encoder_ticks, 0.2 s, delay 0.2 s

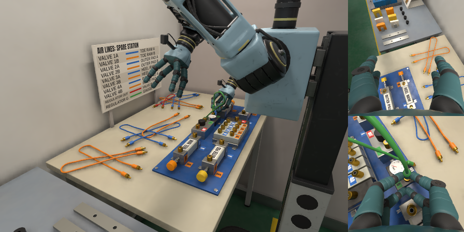R joints 94 109 -127 129 -74 37 -149, 327 -278 74, 30 58 -76, 87 -50 -4, 7, tips 19 -9 130, 19 14 130, -19 5 129, -19 -4 129. L joints 142 29 -117 131 -70 102 64, 346 201 314, 22 60 -77, 94 -35 0, 112, tips 19 66 131, 19 -66 131, -19 -66 131, -19 66 131. Torso joints 772. Base. Camera -11 738 495, 47 -79 -40, -86 -50 -2
3114,3283,599,3519,1202,2474,355,7,19,-9,130,19,14,130,-19,5,129,-19,-4,129,3664,2383,714,3540,1247,3210,2777,112,19,66,131,19,-66,131,-19,-66,131,-19,66,131,772,0,0,2048

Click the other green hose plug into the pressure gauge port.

3077,3250,601,3501,1217,2435,339,0,19,21,109,20,-30,95,-19,-34,93,-19,34,93,3662,2382,713,3538,1245,3209,2776,112,19,66,131,19,-66,131,-19,-66,131,-19,66,131,773,0,0,2048
